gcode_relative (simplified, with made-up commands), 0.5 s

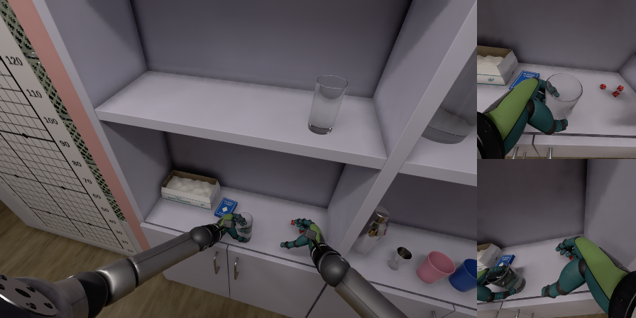R 586 99 133, 9 73 -68, 99 -12 0, 86, tips 15 -4 124, 21 97 126, 4 97 126, -12 97 122, -27 96 106. L 565 266 43, 35 -58 -74, -86 -52 0, 52, tips 15 -14 124, 21 -81 125, 4 -81 125, -12 -77 122, -27 -79 110. Camera 123 41 858, 65 36 -67, 49 -87 0

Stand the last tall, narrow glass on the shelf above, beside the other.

T1 G91 G1 X1.3 Y3.3 Z-2.4 A-0.1 B0.2 C1.0 S85.6
T2 G91 G1 X12.4 Y-41.2 Z-2.2 A-0.2 B0.1 C-4.0 S35.9
T2 M100 (thumb) 0.6 -6.0 -2.5
T2 M100 (index) -0.4 5.7 -1.0
T2 M100 (middle) 0.8 5.3 -1.1
T2 M100 (ring) 0.0 5.8 -1.0
T2 M100 (little) 0.2 3.0 0.2
